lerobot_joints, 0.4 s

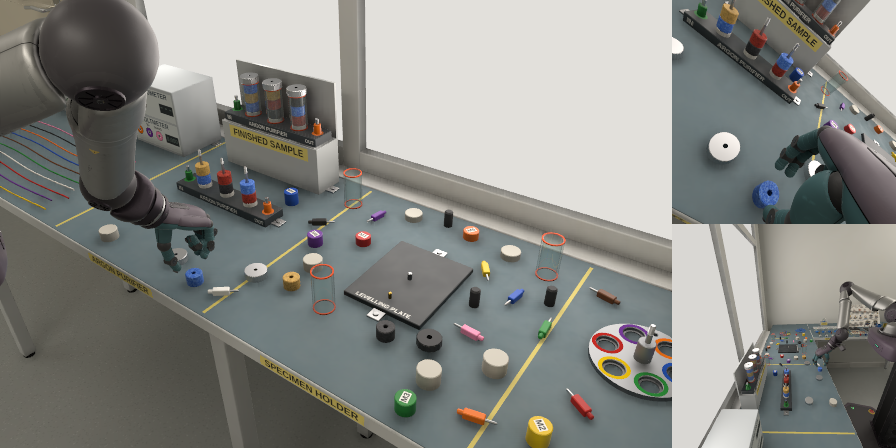R joints 51 71 45 133 18 -44 -71, 414 22 54, 0 0 -100, 98 21 0, 38, tips 15 20 124, 23 73 125, 7 73 125, -10 40 66, -22 40 59. Torso joints 784. Base. Camera 103 -806 665, 51 66 -55, 78 -63 -4
{"j1.pos": 51.4, "j2.pos": 71.5, "j3.pos": 44.8, "j4.pos": 132.6, "j5.pos": 17.6, "j6.pos": -44.0, "j7.pos": -71.1, "grip.pos": 40, "thumb_x.pos": 15.3, "thumb_y.pos": 19.8, "thumb_z.pos": 124.2, "index_x.pos": 23.4, "index_y.pos": 73.4, "index_z.pos": 125.5, "middle_x.pos": 6.6, "middle_y.pos": 73.2, "middle_z.pos": 125.2, "ring_x.pos": -9.7, "ring_y.pos": 40.5, "ring_z.pos": 65.9, "little_x.pos": -21.7, "little_y.pos": 39.6, "little_z.pos": 59.1, "t1.pos": 784.0, "forward.pos": 0.0, "left.pos": 0.0, "turn_left.pos": 0.0}

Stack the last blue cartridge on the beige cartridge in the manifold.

{"j1.pos": 51.4, "j2.pos": 74.4, "j3.pos": 43.0, "j4.pos": 130.8, "j5.pos": 15.0, "j6.pos": -44.3, "j7.pos": -71.0, "grip.pos": 40, "thumb_x.pos": 15.4, "thumb_y.pos": 19.8, "thumb_z.pos": 124.2, "index_x.pos": 23.4, "index_y.pos": 73.3, "index_z.pos": 125.5, "middle_x.pos": 6.6, "middle_y.pos": 73.0, "middle_z.pos": 125.2, "ring_x.pos": -9.7, "ring_y.pos": 40.4, "ring_z.pos": 66.0, "little_x.pos": -21.6, "little_y.pos": 39.6, "little_z.pos": 59.2, "t1.pos": 783.9, "forward.pos": -0.1, "left.pos": -0.2, "turn_left.pos": 0.0}
